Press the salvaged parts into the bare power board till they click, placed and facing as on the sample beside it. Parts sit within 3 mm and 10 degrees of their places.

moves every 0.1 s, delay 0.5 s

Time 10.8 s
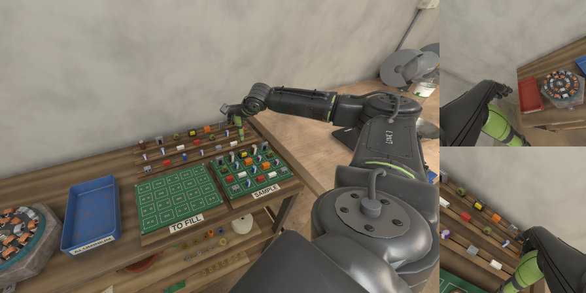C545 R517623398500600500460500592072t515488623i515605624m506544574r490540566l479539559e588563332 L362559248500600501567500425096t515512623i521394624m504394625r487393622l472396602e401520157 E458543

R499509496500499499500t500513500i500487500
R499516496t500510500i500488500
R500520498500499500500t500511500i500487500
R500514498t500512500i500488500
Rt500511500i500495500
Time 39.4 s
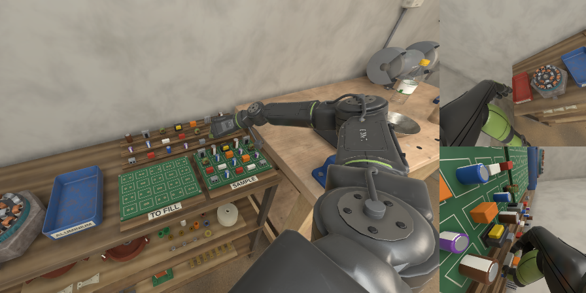C545 R498634404470571564409500458015t517526624i515567625m507545564r490542557l478542552e580566337 L362559248500600501567500425096t515512623i521394624m504394625r487393622l472396602e401520157 E458543

hold
hold
R499498498
hold
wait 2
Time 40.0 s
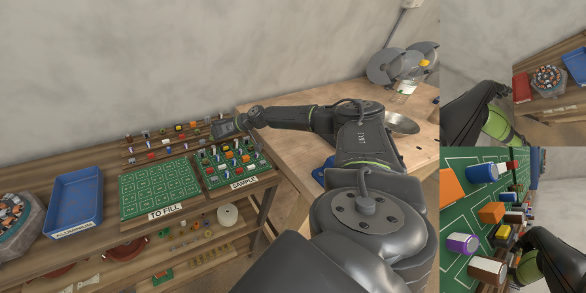C545 R498636405471571564409500458015t517526624i515567625m507545564r490542557l478542552e580569337 L362559248500600501567500425096t515512623i521394624m504394625r487393622l472396602e401520157 E458543

R501499497503500500500
R502499495505500500500
R502501496504500500500
R501501499
R500503499e500506499
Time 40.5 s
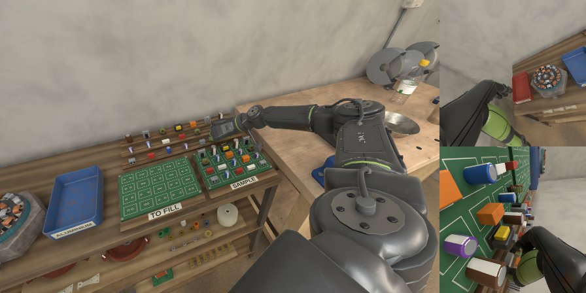C545 R498636404470571564409500458015t517526624i515567625m507545564r490542557l478542552e580569337 L362559248500600501567500425096t515512623i521394624m504394625r487393622l472396602e401520157 E458543

R500503499e500508499
R501502499
Ri501493498r500500501
Rt500507499i501492498r500501500
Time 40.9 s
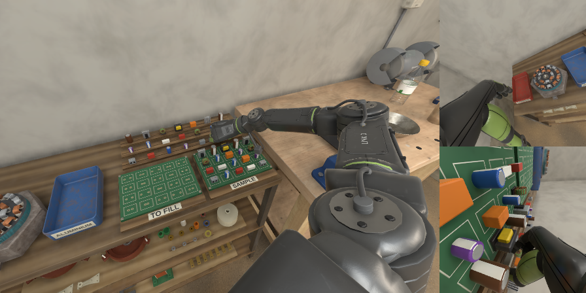C545 R498636403471567568409502458015t517526624i515567625m507545564r490542557l478542552e581569336 L362559248500600501567500425096t515512623i521394624m504394625r487393622l472396602e401520157 E458543

Rt501509498i502490497m500500499r500501499l500500499
Rt501511497i502489497
R501498499t501513497i502487497
R501495500m500500499r500500499
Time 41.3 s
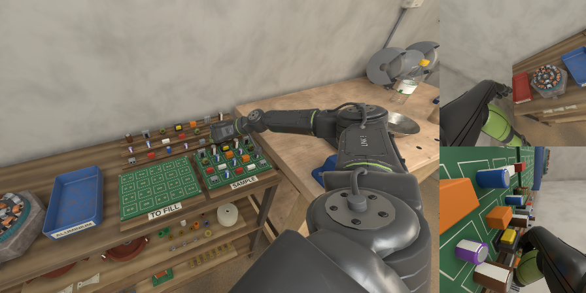C545 R498637403470567568409502458015t516526624i515567625m507545564r490542557l478542552e581571336 L362559248500600501567500425096t515512623i521394624m504394625r487393622l472396602e401520157 E458543

R500494501497500499500t501511498i502489497
R499496501495500498500t501506499i501493498
R499499500t501505499i501495499
R500501499t500506499m500500501r500500501l501500501
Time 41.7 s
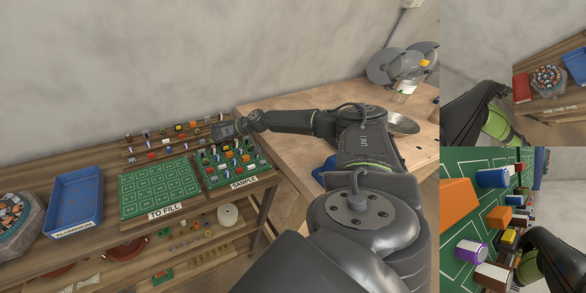C545 R498637404470567568409502459014t516526624i515566625m507545564r490543557l478542551e581571336 L362559248500600501567500425096t515512623i521394624m504394625r487393622l472396602e401520157 E458543

R501503499m500500502
R501503499500500500500r500499501
hold
hold
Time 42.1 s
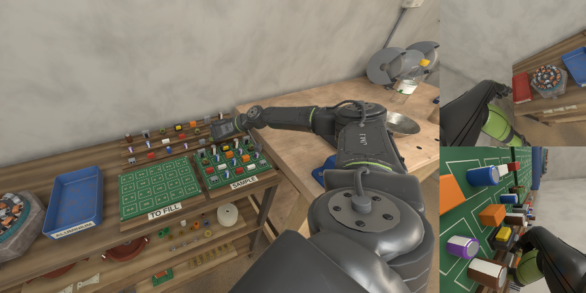C545 R498636404472571565409502458015t517525624i515566625m507545563r490543556l478542551e580570336 L362559248500600501567500425096t515512623i521394624m504394625r487393622l472396602e401520157 E458543

hold
R499499499497501500500t500503499i500497499
R499499499494501499500t501500500i499500500
R500499499495501499500t500498500i500502500
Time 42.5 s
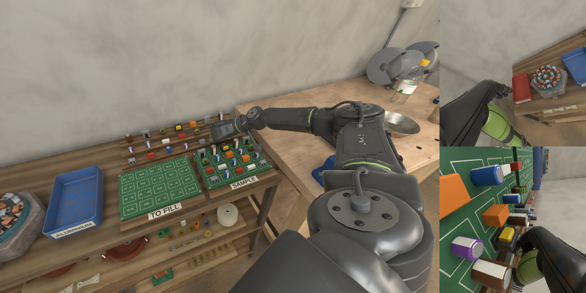C545 R498637404472571564409502458015t516526624i515567625m507545565r490542557l479542552e580570336 L362559248500600501567500425096t515512623i521394624m504394625r487393622l472396602e401520157 E458543

Rt500496500i500504500
Rt500493500i501507500m500500502r500500502l500499502
Rt499495500i500506500m500499505r500498503l500498504
Rm499499507r500497504l500499503
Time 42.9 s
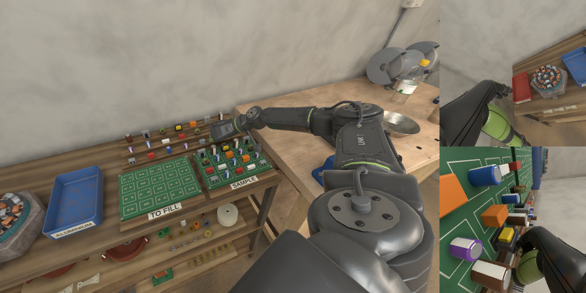C545 R498637404472572563409501459015t516526624i515567625m507545565r490542557l479542552e580570337 L362559248500600501567500425096t515512623i521394624m504394625r487393622l472396602e401520157 E458543

Rr500498504l500500503
R500496499m500500504r500499503l500500503
R500492499l500500502
R500487499499502500500m500500502r500500502l500500502
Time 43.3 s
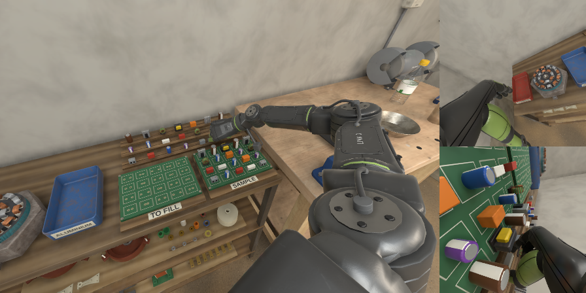C545 R498638404473575560409500459023t516520625i515573625m507545566r490542559l479541553e579570337 L362559248500600501567500425096t515512623i521394624m504394625r487393622l472396602e401520157 E458543

R500484500498506499500
R499485500495511499500
R498489500493516498500r500501502l501499501e495483505
R497493501491520498500e491481507
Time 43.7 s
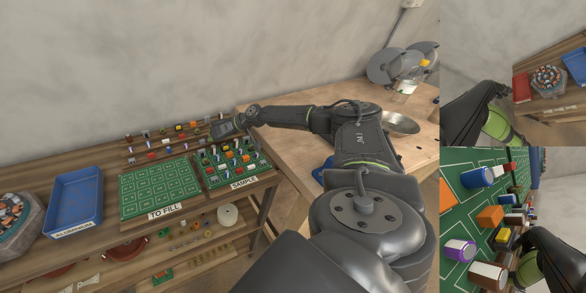C545 R498637404473575560409500459026t516519625i515575625m506544573r490539563l478540557e579570337 L362559248500600501567500425096t515512623i521394624m504394625r487393622l472396602e401520157 E458543

R497495502490522499500e490483507
R498499501490523499500e489486507
R499498501489525501500
R499497502489526502500
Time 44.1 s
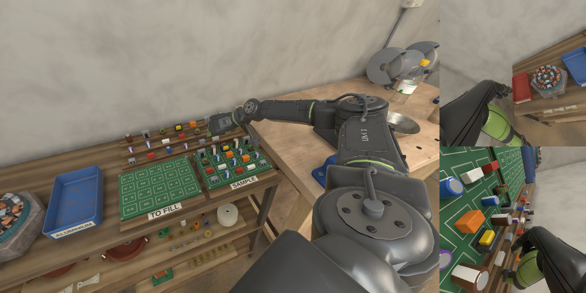C545 R498632404482579559404500471026t515518625i515575625m506544574r490539565l478540559e580566337 L362559248500600501567500425096t515512623i521394624m504394625r487393622l472396602e401520157 E458543

R499498503488529503500
R499498504487532505500
R500498504486533507500
R501499504487534509500
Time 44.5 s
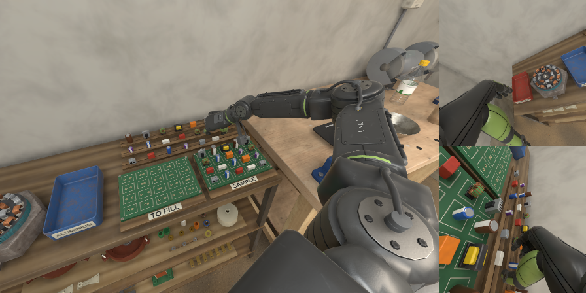C545 R497632404501587549400500502026t515518625i515575625m506544574r490540566l479539560e576559340 L362559248500600501567500425096t515512623i521394624m504394625r487393622l472396602e401520157 E458543

R500499503489533510500
R501499502490531510500
R502501502492527510500
R502504501495522509500e497501502
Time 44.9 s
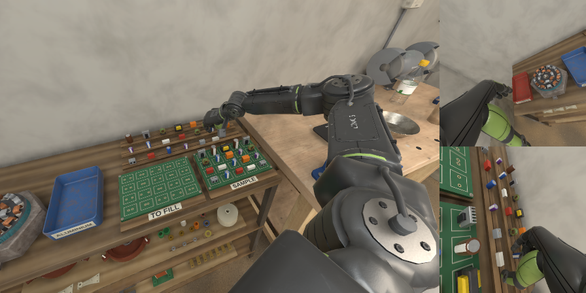C545 R498632405514595528410500544026t515518625i515575625m506544574r490540566l479539560e571557342 L362559248500600501567500425096t515512623i521394624m504394625r487393622l472396602e401520157 E458543

R501506500497516507500
R500505499498510504500
R500504499499505502500
hold
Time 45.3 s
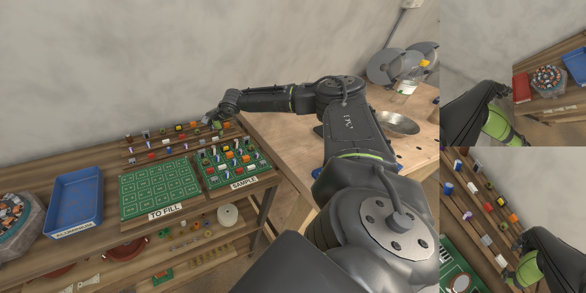C545 R498632406508599506441500580026t515518625i515575625m506544574r490540566l479539560e568558343 L362559248500600501567500425096t515512623i521394624m504394625r487393622l472396602e401520157 E458543

hold
R501498499
hold
hold
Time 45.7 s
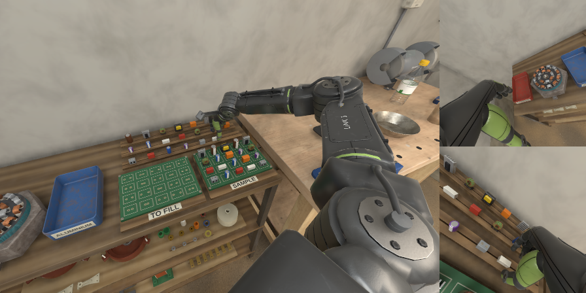C545 R498634406500600500459500591026t515518625i515575625m506544574r490540566l479539560e567559343 L362559248500600501567500425096t515512623i521394624m504394625r487393622l472396602e401520157 E458543

R500501498t500505500i500495500
R500504497
R500506497t500505500i500495500
R501505498t500505500i500495500
R501503498i500495500
R501501499t500505500i500495500
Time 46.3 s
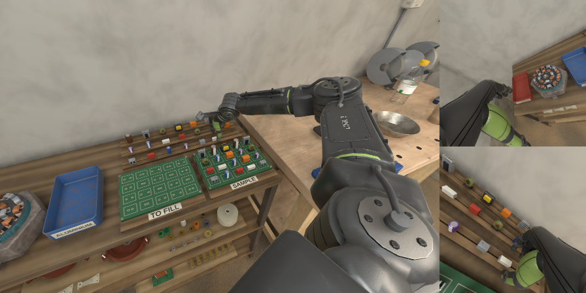C545 R498635406500600500459500591026t515518625i515575625m506544574r490540566l479539560e567559343 L362559248500600501567500425096t515512623i521394624m504394625r487393622l472396602e401520157 E458543

Rt499505500i500495500
Rt499505500i500495500
R500499499t499505500i500495500
Rt500505500i500494500
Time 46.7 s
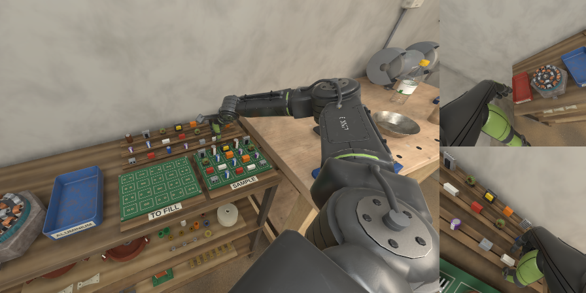C545 R498637405500600500459500591017t516524625i515570625m506544574r490540566l479539560e567560343 L362559248500600501567500425096t515512623i521394624m504394625r487393622l472396602e401520157 E458543

Rt500505500i500494500
Rt500505500i501494500
Rt500501499i500498499
R501498499t501506497i501493497m500500499r500500499l500500499
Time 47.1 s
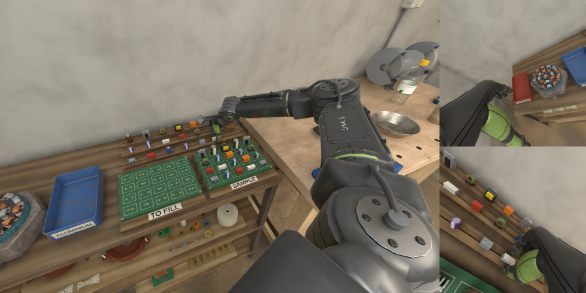C545 R498638405500600500459500591008t515530625i515564626m506544574r490540566l479539560e567560343 L362559248500600501567500425096t515512623i521394624m504394625r487393622l472396602e401520157 E458543

R501495499t501512496i502488495m500500497r500500497l500500497
R500490498t502515495i503485495
R498481494m500500497r500500497
R496473489m500500497r500500497l501501498
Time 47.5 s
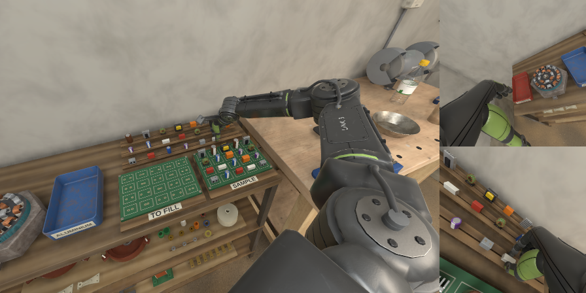C545 R498638405500600500459500591002t515534625i516559626m506544574r490540566l479539560e566560343 L362559248500600501567500425096t515512623i521394624m504394625r487393622l472396602e401520157 E458543

R492469480m500500497l501501498
R488471471m500500497r500500497l501501498
R483479461m500500497r500500497l500500498e504492498
R480487455e499492500
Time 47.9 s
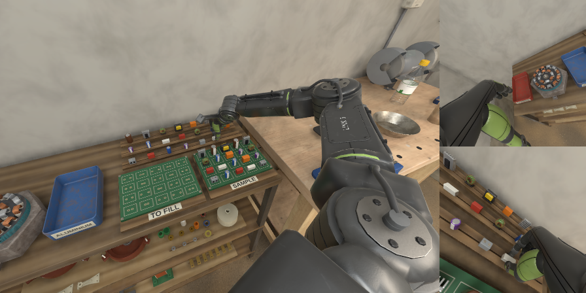C545 R498636405500600500459500591000t515535624i516557625m506544572r490540564l479539557e567560343 L362559248500600501567500425096t515512623i521394624m504394625r487393622l472396602e401520156 E458543

R479494453499500500500m500500497r500501497l500500498
R479498452
R480499452m500500497l500501498
R480500452m500501498r499501499
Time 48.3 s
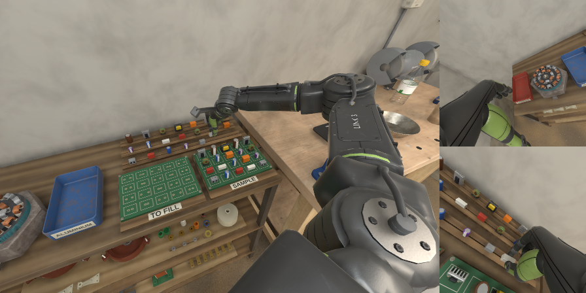C545 R494625397500600500459500591000t515536624i517557626m506544568r491540561l479540555e571556342 L362559248500600501567500425096t515512623i521394624m504394625r487393622l472396602e401520157 E458543

R479500452500500501500e479498507
R479502451e475497508
R479507452r500501499l500501499e468502508
R480513453e464506508
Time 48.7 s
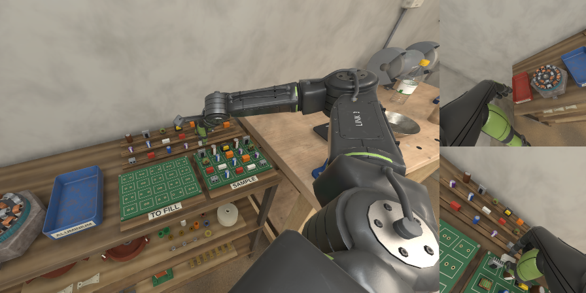C545 R486621377500600500459500591000t515536624i517557626m506544565r491541558l479540552e570554342 L362559248500600501567500425096t515512623i521394624m504394625r487393622l472396602e401520157 E458543

R483517458e463510506
R486516465e468510504 Le499499500
R491515476499500500500e476509502
R495508485
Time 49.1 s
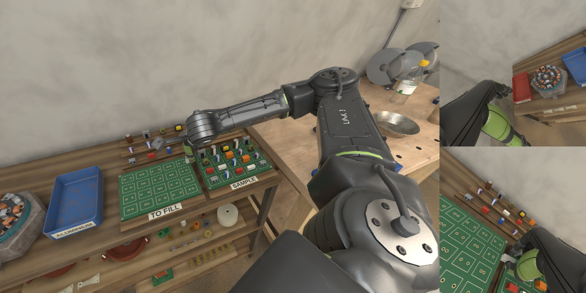C545 R477622357499600501459499591000t515536624i517557626m506545563r490542557l478541551e561555345 L362559248500600501567501425096t515512623i521394624m504394625r487393622l472396602e401520157 E458543

R499504493t503514496r500501500
hold
hold
hold
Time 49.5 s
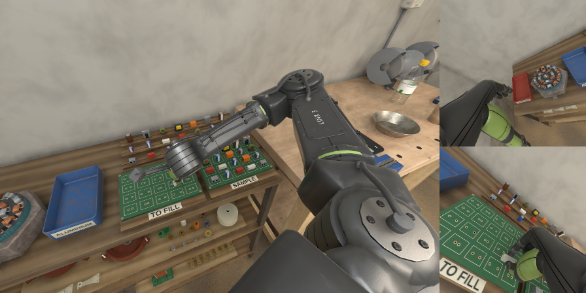C545 R470628339500600501459500591000t515536624i517557626m506545563r490542556l478542551e546558348 L362559248500600501567500425096t515512623i521394624m504394625r487393622l472396602e401520157 E458543

hold
hold
R501499501
hold
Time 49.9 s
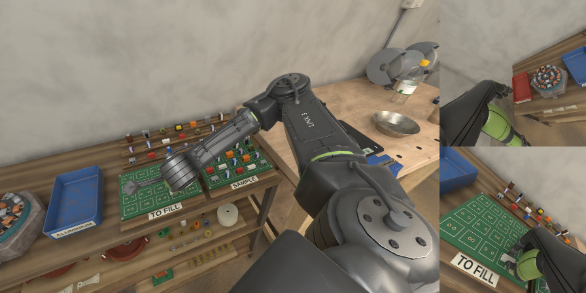C545 R468631335500600500459500591000t516536624i517557626m506545563r490543556l478542550e542559348 L362559248500600501567500425096t515512623i521394624m504394625r487393622l472396602e401521157 E458543

hold
hold
R504503501502503500500
R505505502504506501500
R504505501503505501500
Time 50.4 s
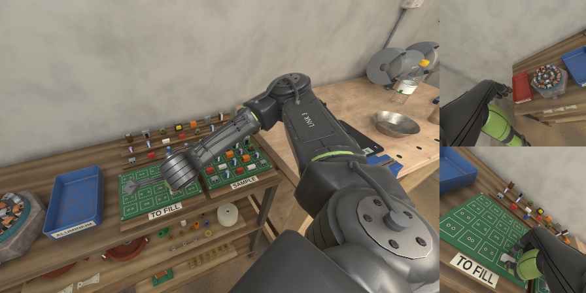C545 R468631335500600500459500591000t516536624i517557626m506545563r490543556l478542550e543559348 L362559248500600501567500425096t515512623i521394624m504394625r487393622l472396602e401521157 E458543

R502504501501502500500
R501504500
R501504500
R501503500
Rt503513495i501486494
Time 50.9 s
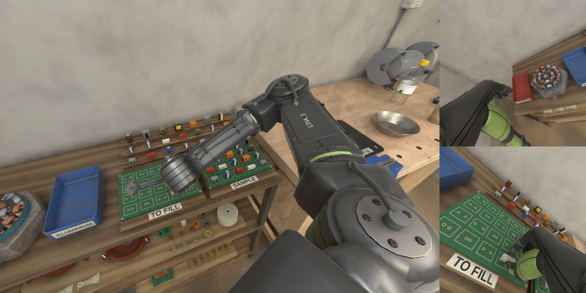C545 R469632336500600503463497593000t516536624i517557626m506545563r490543556l478542550e542560348 L362559248500600501567500425096t515512623i521394624m504394625r487393622l472396602e401521157 E458543

hold
hold
R502502499501500500500t504518494i503483494l500500501
R502503498t505529488i505474487m500500501r500500501
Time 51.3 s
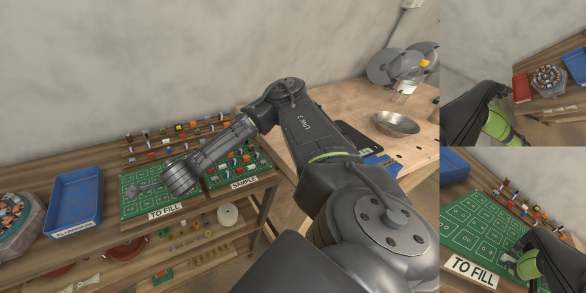C545 R469634337500600504465496594000t516536624i517557626m506545563r490543556l478542550e541562348 L362559248500600501567500425096t515512623i521394624m504394625r487393622l472396602e401521157 E458543

R502505498501501500500t507534483i507468482
R502507499i507466481m501500500r499500500
R502508500m500500499
R502510500
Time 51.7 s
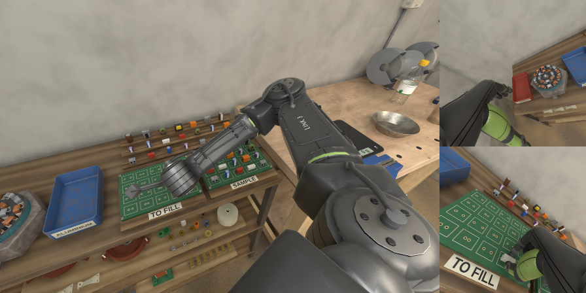C545 R469634337500600504465496594001t515535624i516557625m506545563r490543556l478542550e541562348 L362559248500600501567500425096t515512623i521394624m504394625r487393622l472396602e401521157 E458543

R502511499
R502510499
R502511500t504533484
R502510500
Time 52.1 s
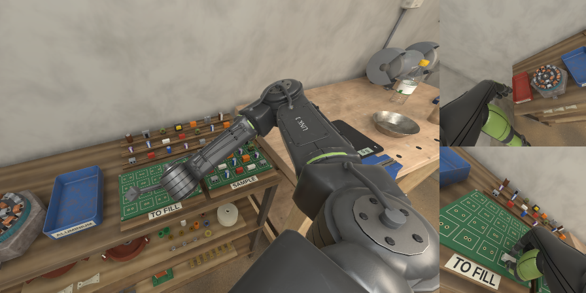C545 R469635336499600506466494594000t515537624i516557625m507545564r490543557l478542551e540563348 L362559248500600501567501425096t515512623i521394624m504394625r487393622l472396602e401521157 E458543

R503506500
R503502500
R503501500
hold
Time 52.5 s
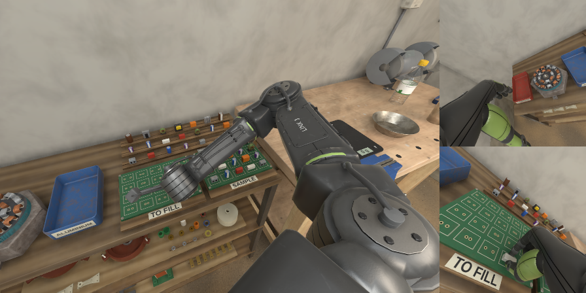C544 R469636337499600506466494594000t515537623i516557625m506545563r489543556l478542551e539564348 L362559248500600501567501425096t515512623i521394624m504394625r487393622l472396602e401521158 E458543

hold
hold
R502502499500500500500t502518493i503482492
Rt500499500i500499500
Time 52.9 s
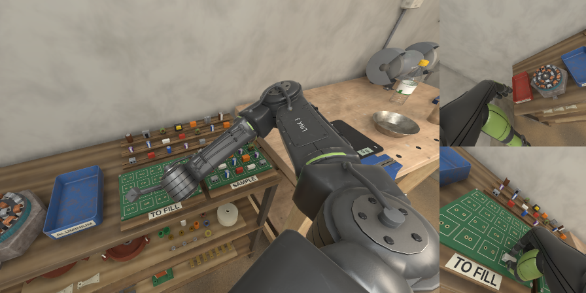C545 R469636337499600506466494594000t514537623i516557625m506545563r489543556l478542551e540564348 L362559248500600501567500425096t515512623i521394624m504394625r487393622l472396602e401521157 E458543

R502502499500500500500t500498500i500502500
Rt500496500i500503500
R502500499t500490500i499509499m500500502r500499502l500499501
R502498500t501484500i499514499m500497504r500498504l501497503
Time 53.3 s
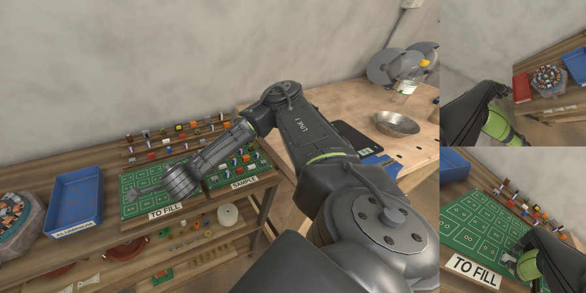C545 R469636336499600505466495594000t514537623i516557625m506545563r489543556l478542551e540563348 L362559248500600501567500425096t515512623i521394624m504394625r487393622l472396602e401520157 E458543

R502494501t501483501i499511500m500500505r500499504l500499503e500494500
R503489502t501490500i500505500m500500504r501497504l501499506
R506482507t500499500m500500506r501498504
R510476515500499500500t500503500i500499500m500500506l501499504
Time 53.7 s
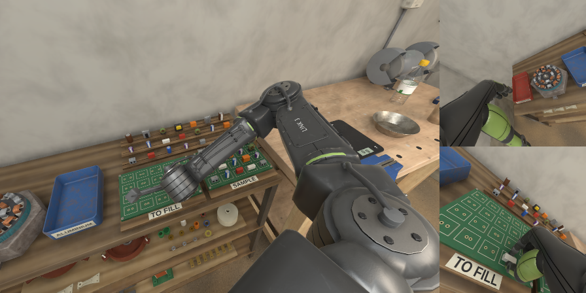C545 R469636336499600506466494594002t514535623i516560626m506545563r489543556l478542551e540564348 L362559248500600501567500425096t515512623i521394624m504394625r487393622l472396602e401521157 E458543

R515475525499499500500m500500505r500500502
R520479533499499500500r500500502
R524488538499499499500t500501500e539489493
R525494541499499499500r500501501
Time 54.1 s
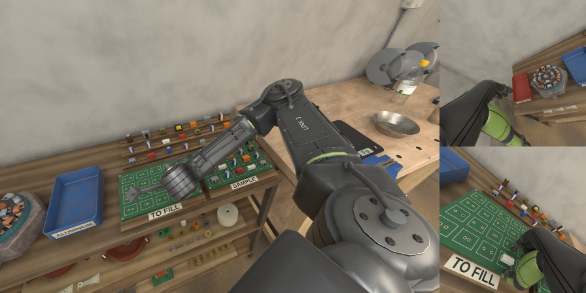C545 R470634336499600506466494594025t515519624i515573625m506544568r490541561l478540555e541562348 L362559248500600501567500425096t515512623i521394624m504394625r487393622l472396602e401521157 E458543

R525498541499498500500
R525499541499498500500r500501501
R526499541499499499500
R526499541499499499500
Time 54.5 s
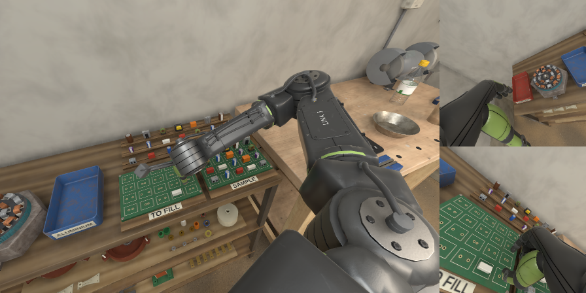C545 R475625346499600505464495593021t515521624i515572625m507544574r490539564l479539559e554557347 L362559248500600501567500425096t515512623i521394624m504394625r487393622l472396602e401521157 E458543

R525499540499499500500
R524500539499499500500e513498493
R522500535499499499500
R518500529499499499500
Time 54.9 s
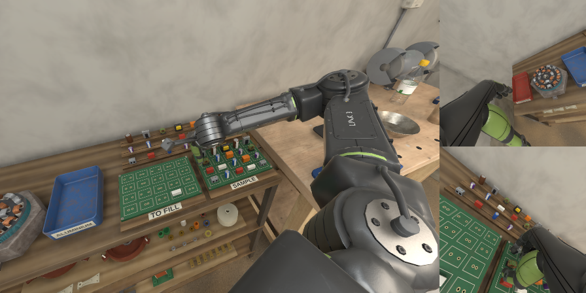C545 R485624364500600502462498593021t515522624i515572625m507544574r491540565l479539559e569555343 L362559248500600501567500425096t515512623i521394624m504394625r487393622l472396602e401521157 E458543

R512500519
R507500511500499500500
R504499505
hold
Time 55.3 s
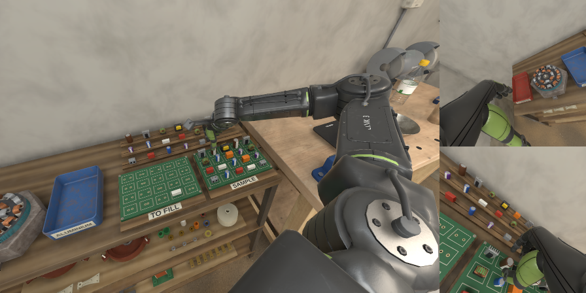C545 R495624381500600500461500592021t515522624i515572625m507544574r491540566l479539559e576555339 L362559248500600501567500425096t515512623i521394624m504394625r487393622l472396602e401521157 E458543

hold
hold
hold
hold
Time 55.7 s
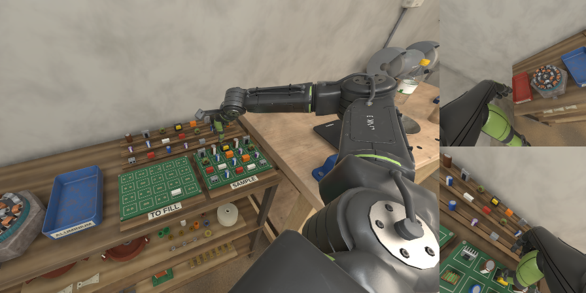C545 R500624390501600499460502591021t515522624i515572625m507544574r491540566l479539559e578555339 L362558248500600501567500425096t515512623i521394624m504394625r487393622l472396602e401520157 E458543

R499499498
hold
R500499498
hold
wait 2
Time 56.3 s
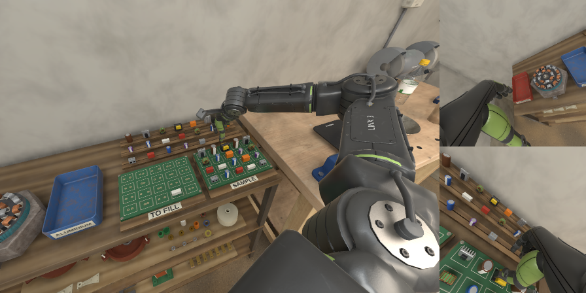C545 R501624391501600499459501591021t515522624i515572625m507544574r491540566l479539559e578555339 L362558248500600501567500425096t515512623i521394624m504394625r487393622l472396602e401520157 E458543

B508504500
B521510500
B533515500
B538518500
B536517500
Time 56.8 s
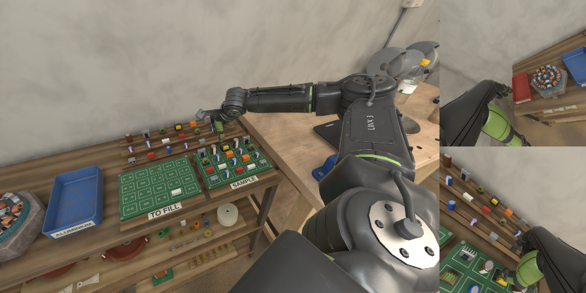C545 R500624391501600499459501591021t515522624i515572625m507544574r491540566l479539559e578555339 L362558248500600501567500425096t515512623i521394624m504394625r487393622l472396602e401520157 E458543

B526512500
hold
hold
hold
